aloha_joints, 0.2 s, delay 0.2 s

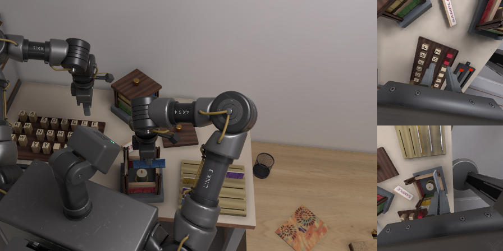R joints 135 7 -100 123 -64 35 95, 361 -47 223, 3 -5 -100, -91 -42 0, 2. L joints 132 31 -120 110 -72 31 100, 490 250 201, 0 0 -100, -90 -43 0, 28. Torso joints 720. Base. Camera -323 -337 1266, 63 16 -76, 35 -93 10
[2.296, 0.546, -2.092, 1.922, -1.263, 0.534, 1.746, 0.25, 2.353, 0.115, -1.741, 2.145, -1.116, 0.604, 1.651, 0.02, 0.720, 0.000, 0.000, 0.000]

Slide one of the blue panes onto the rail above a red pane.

[2.297, 0.547, -2.091, 1.925, -1.262, 0.533, 1.748, 0.25, 2.290, 0.038, -1.744, 2.157, -1.097, 0.518, 1.716, 0.00, 0.720, 0.000, 0.000, 0.000]
